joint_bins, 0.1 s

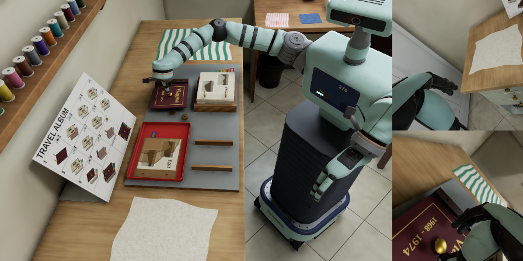R joints 96 75 -95 68 -148 136 -96, 513 -519 992, 0 0 -100, -59 -81 0, 42, tips 13 12 105, 20 67 105, 5 67 105. L joints 104 84 -56 108 123 -109 85, 497 259 1205, 0 0 -100, -100 0 0, 81, tips 13 10 103, 18 -89 104, 3 -90 105. Torso joints 223. Base. Camera 903 391 1798, -32 -58 -75, -82 56 -8

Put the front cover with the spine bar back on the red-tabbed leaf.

127 128 129 128 128 127 129 134 128 128 128 128 128 128 128 128 128 128 128 128 128 128 128 128 255 128 128 128 128 128 128 128 128 128 128 128 128 128
